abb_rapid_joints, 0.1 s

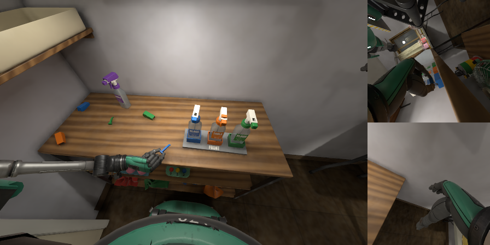R joints 68 88 -39 97 80 -77 18, 490 -498 351, 0 0 -100, 99 -17 0, 96, tips 15 -12 123, 21 106 124, 4 106 125, -13 107 122, -28 104 102. L joints 64 74 -118 111 -154 -41 113, 345 141 39, 80 -56 -20, 57 82 -2, 6, tips 15 -31 124, 16 -60 125, 6 -44 65, -10 -41 57, -21 -41 52. Torso joints 258. Base. Camera 127 9 544, 62 8 -78, 11 -99 -1
T_ROB_R: MoveAbsJ [67.9,87.6,-39.4,96.6,80.1,-77.0,17.8], vmax, fine, tool0;
T_ROB_R: g_MoveTo 96.0;
T_ROB_R: Set_thumb [15.0,-12.0,123.1];
T_ROB_R: Set_index [21.1,105.6,124.2];
T_ROB_R: Set_middle [4.0,106.3,125.3];
T_ROB_R: Set_ring [-12.5,106.7,121.6];
T_ROB_R: Set_little [-28.1,104.4,102.2];
T_ROB_L: MoveAbsJ [63.8,74.2,-117.7,110.5,-153.6,-41.4,113.3], vmax, fine, tool0;
T_ROB_L: g_MoveTo 5.8;
T_ROB_L: Set_thumb [15.3,-31.0,124.4];
T_ROB_L: Set_index [15.6,-59.7,125.5];
T_ROB_L: Set_middle [6.3,-43.9,65.4];
T_ROB_L: Set_ring [-9.7,-40.7,57.4];
T_ROB_L: Set_little [-21.4,-40.6,52.4];
Set_torso [257.7];
Set_base [0.0,0.0,0.0];

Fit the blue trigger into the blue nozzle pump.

T_ROB_R: Set_thumb [14.9,-12.0,123.1];
T_ROB_L: MoveAbsJ [64.3,78.3,-115.3,116.7,-147.6,-41.6,114.4], vmax, fine, tool0;
T_ROB_L: g_MoveTo 0.0;
T_ROB_L: Set_thumb [16.1,-45.6,120.1];
T_ROB_L: Set_index [17.9,-45.5,120.7];
T_ROB_L: Set_middle [6.3,-44.3,63.3];
T_ROB_L: Set_ring [-9.8,-41.3,56.6];
T_ROB_L: Set_little [-21.2,-41.0,51.8];
Set_base [0.0,-0.2,0.0];
